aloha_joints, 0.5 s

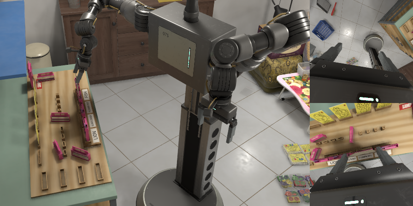R joints 93 99 -118 133 -58 -37 -36, 309 -541 252, 35 -20 -92, -48 -88 1, 86. L joints -14 138 21 114 -67 42 138, 409 433 572, 0 0 -100, 0 -100 0, 110. Torso joints 924. Base. Camera 1228 953 1439, -56 -55 -62, -71 70 2
[-0.238, 2.413, 0.369, 1.996, -1.176, 0.729, 2.415, 1.00, 1.625, 1.722, -2.057, 2.324, -1.008, -0.646, -0.630, 0.78, 0.924, 0.000, 0.000, 0.000]

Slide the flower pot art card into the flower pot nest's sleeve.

[-0.237, 2.412, 0.368, 1.996, -1.176, 0.728, 2.415, 1.00, 1.606, 1.712, -2.088, 2.306, -0.950, -0.662, -0.654, 0.76, 0.924, 0.000, 0.000, 0.000]
